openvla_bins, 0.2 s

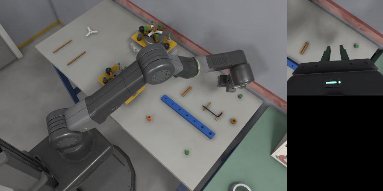R 385 -49 1137, 4 12 99, 100 8 -5, 30. Base. Camera 1068, -1 -49 -87

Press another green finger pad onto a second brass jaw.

168 138 133 137 144 153 69 128 128 128
